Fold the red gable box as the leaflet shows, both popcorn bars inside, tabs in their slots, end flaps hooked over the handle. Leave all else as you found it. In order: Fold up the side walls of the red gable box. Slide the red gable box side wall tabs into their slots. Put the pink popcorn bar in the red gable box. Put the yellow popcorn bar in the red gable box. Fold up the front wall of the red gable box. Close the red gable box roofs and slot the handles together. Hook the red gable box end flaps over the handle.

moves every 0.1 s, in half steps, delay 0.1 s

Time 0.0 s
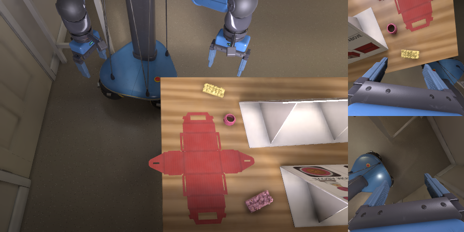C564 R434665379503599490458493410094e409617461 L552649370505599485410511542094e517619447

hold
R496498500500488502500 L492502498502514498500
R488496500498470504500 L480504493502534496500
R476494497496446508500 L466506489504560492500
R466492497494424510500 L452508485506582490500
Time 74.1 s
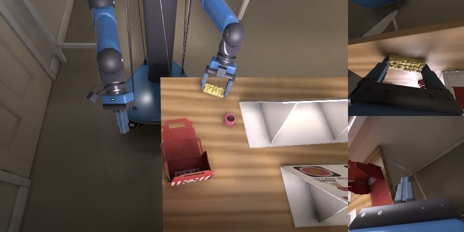C564 R468670317516568429412542520000e437641435 L549684369487591460595500469086e537634469

hold
L500496500
L501478502500500500490
L500458500500498500500
L488454481500494500500
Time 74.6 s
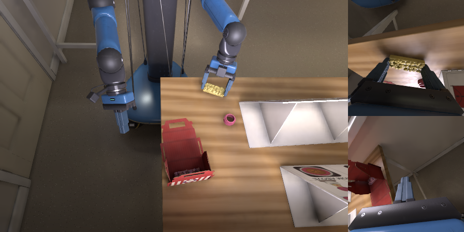C564 R468670316516568429412542520000e437641435 L550682369487591460595500469084e536634469

L474460455500488500500
L464478429500484500500
L455494413500480502500
L451502406498480501500
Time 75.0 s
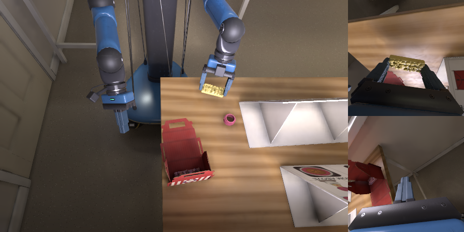C564 R467670317516568429412542520000e437641435 L545674360491591460597499477084e543637462

L451502406498480500500
L451500408500480500500
L450500410500480500500
L450502410500478502500
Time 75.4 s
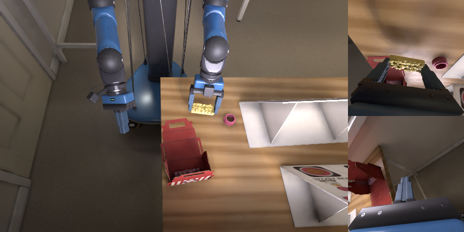C564 R468670316516568429412542520000e437641435 L534674339498591458600499493084e546640440

L453502408500478502500
L453500408498480500500
L454500412498482500500
L460500428500484500500
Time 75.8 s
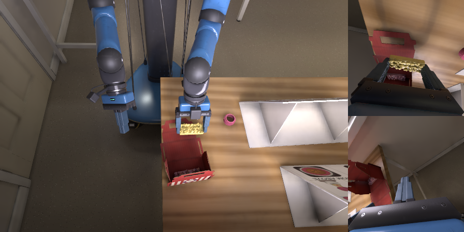C564 R468670316516568429412542520000e437641435 L524675322503591459600500507084e541639419

L472500448500488500500
L486500472
hold
L501498502500500502500
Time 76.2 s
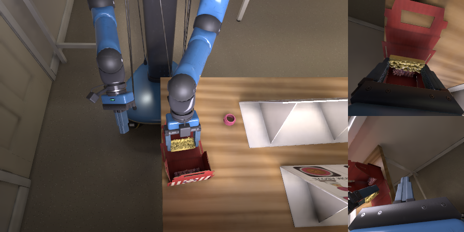C564 R467670316516568429412542520000e437641435 L516675307509591459598499518084e536635406

L501498502
L500500498
L504506484
L507514471
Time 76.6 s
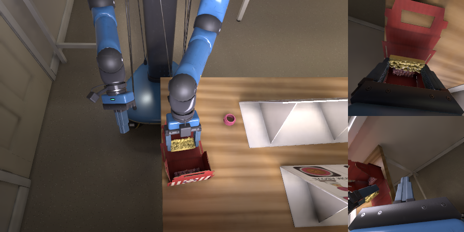C564 R468670317516568429412542520000e437641435 L516675307508591459598500518084e536635406

L510520459
L510522449
L509522455
L507518465
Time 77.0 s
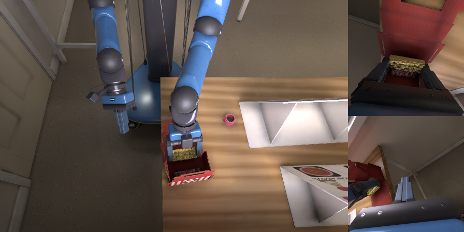C564 R467670316516568429412542520000e437641435 L518679300508591459598500518084e535632399

L504514476
L503510486498500500510
L501506496498500500508
L500500500500500500500
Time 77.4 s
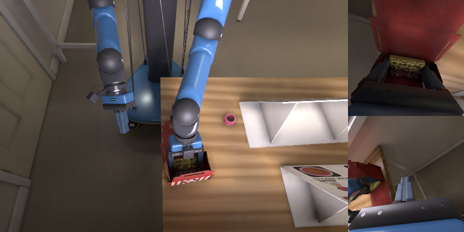C564 R467670316516568429412542520000e437641435 L519683292508591459598500519084e535630394

hold
hold
hold
R502500500 L499496504
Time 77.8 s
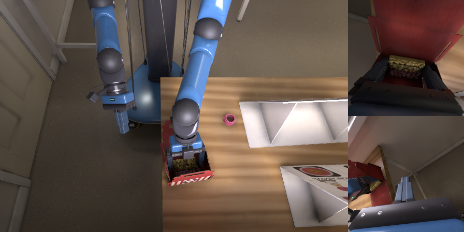C564 R468670316516568429412542520000e437641435 L519683292508591459598500519092e535630394

R514502501494500499500 L498484518
R528506503486500497500 L493468535
R544512507479500495500 L488452557
R557516510473500493500 L487444569500506498468
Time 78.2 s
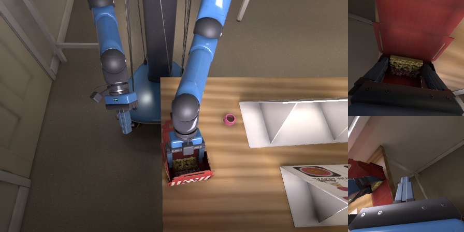C564 R471671316517564426412544518000e437641436 L519680296508591459598500518092e535632397

R563518511468500494500 L503448556502532484500
R563518511468500494500 L519456533505562470460
R554514507475500494500 L528464511507580463460
R538508505483498494500 L531468499506586458460
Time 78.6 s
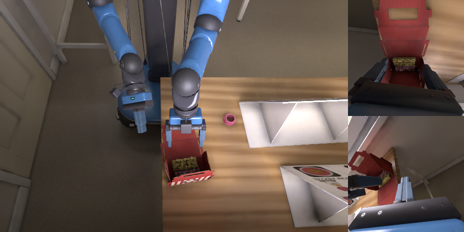C564 R484675319519546413414550508000e434640439 L519668308508590458599489494087e537635406

R518504502491498496500 L533470498507588456460
L533468498507588456472
L533466498507588456500
L532468497507586456500
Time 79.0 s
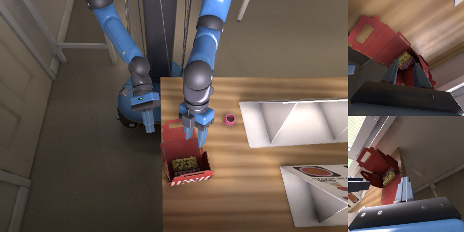C564 R489676319521538410415553503000e434640439 L525663307508590457573465441041e539636406

R500500500 L532470497507586454500
L531470493507588454500
L526476488507588454500
L520480478507586454500
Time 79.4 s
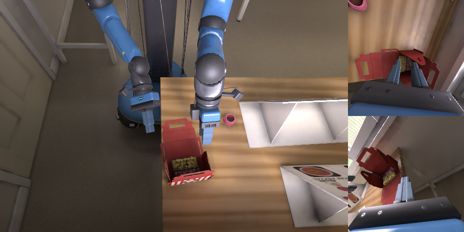C564 R489676319521538410415553503000e434640439 L532656307509589455508455411030e540635405

L510488467507586454500
L504492460507588454500
L502496457507588454500
L501496455507584454500
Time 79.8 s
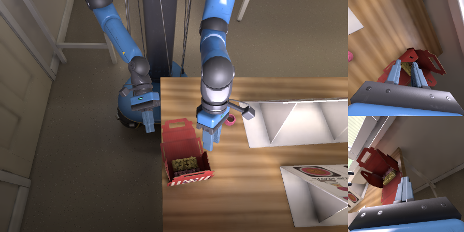C564 R489676319521538410415553503000e434640439 L536652300509588454431472433030e540633399

L501496463505568462500
L500496475503550472500
L499496487501528486500
hold
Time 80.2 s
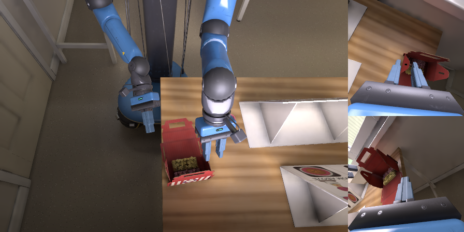C564 R489676319521538410415553503000e434640439 L536651292510587452403499478030e540630393

L500500500
hold
L500502500500500500506
L492510500504500501500
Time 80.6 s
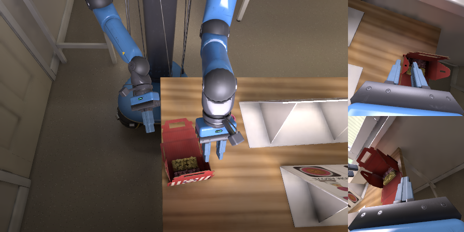C564 R489676319521538410415553503000e434640439 L536651291509587452402500482030e540630393

R500498502 L484522500510498502500
L489534502516498504500
L500544502519500505496
L510544502518500509500
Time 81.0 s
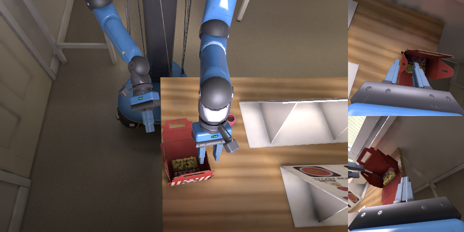C564 R489676320521538410415553503000e434640439 L534657291508591460402500481036e539629391

L514534501516500512494
L516522504509502515500
L512510503502502515500
L508504502500500510500
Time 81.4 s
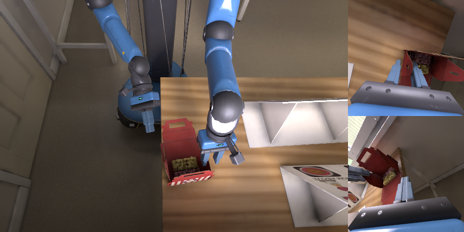C564 R489676319521538410415553503000e434640439 L537664292499595469402493481030e542627387

hold
hold
L498500500500500500470
hold
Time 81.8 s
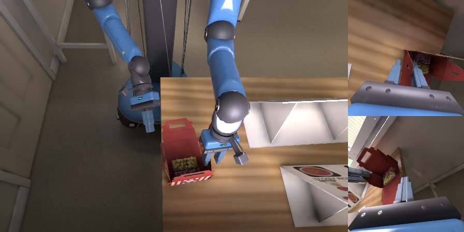C564 R489676319521538410415553503000e434640439 L537664292496595469402490481030e543627388

hold
hold
hold
hold
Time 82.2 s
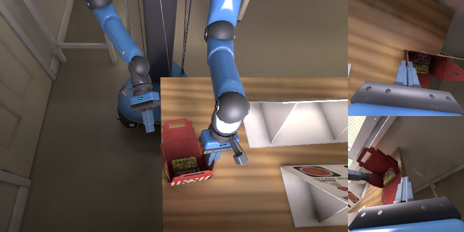C564 R489676319521538410415553503000e434640439 L537664292496595469402490481005e543627388

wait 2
L501496496506500501500
L502494490514500503500
L504492483522500503500
L503492478528500505500
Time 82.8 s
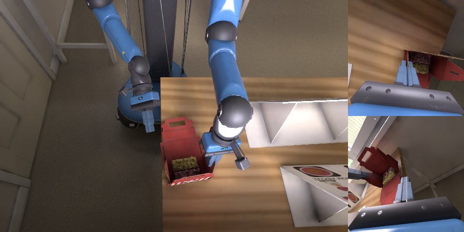C564 R489676320521538410415553503000e434640439 L537664290494597476402490481005e543625384

L504492476530500505500
L506494477530500505500
L505494481523498506500
R504500501 L503496488516498504500
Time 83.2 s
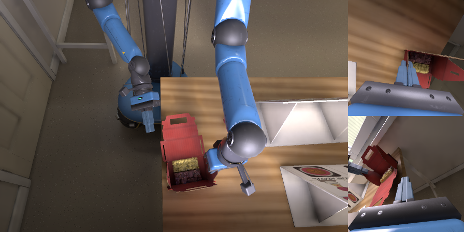C564 R489676319521538410415553503000e434640439 L538663286491600496403490479005e544611368

R521498505
R543496509 L500498500
R566494510
R576490510
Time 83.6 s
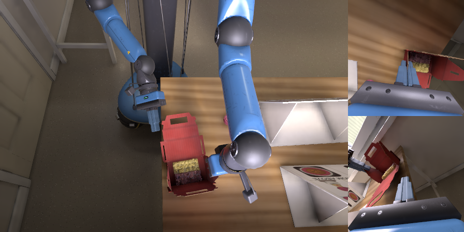C564 R493676320521538410415553503000e435641437 L538662284490599502403490477005e545604363

R565478504
R547470493500500500500 L500500502498500500500
R534476478 L497502512486500497500
R529484466 L495504521474500496500
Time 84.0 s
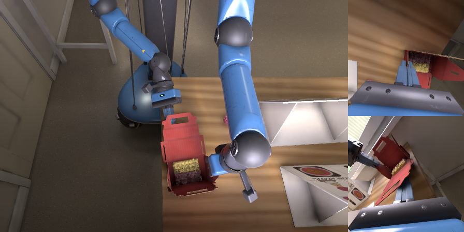C564 R508671320521538410415553503000e440641431 L539662284490600500403490478005e545605363

R527496455 L492508531465500493500
R527510449 L493510535459500492500
R524516446 L495508528467502494500
R520514445 L497504514483502496500
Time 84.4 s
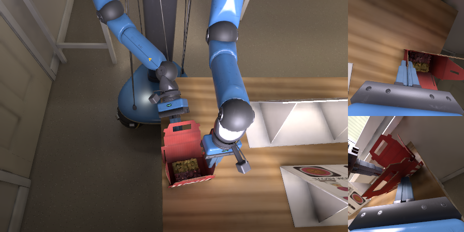C564 R513671311521538410415553503000e447639423 L537664290495597477403490480005e543623382

R514510450
R510506461
R507502473
R504498483 L500500502
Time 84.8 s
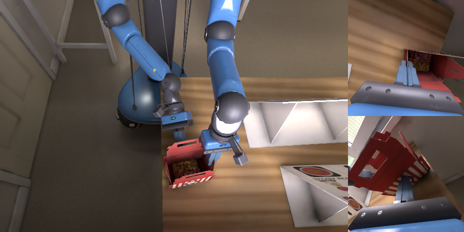C564 R517674300521538410415553503000e454637414 L537664292496595470402490481005e543627387

hold
R500498498
hold
hold
